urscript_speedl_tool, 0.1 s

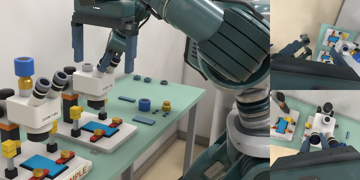R -83 297 1012, -44 86 24, 4 -25 97, 31. L -56 189 668, -1 100 1, -87 -1 48, 110. Base. Camera 541, 2 35 94, 100 -4 0

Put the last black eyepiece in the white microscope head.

speedl(in_tool([0.000, 0.000, 0.000, 0.00, 0.00, 0.00]), a=5) # right
rq_move(154) # right
speedl(in_tool([0.000, 0.000, 0.000, 0.00, 0.00, 0.00]), a=5) # left
rq_move(0) # left
set_base([0.000, 0.000, 0.00])
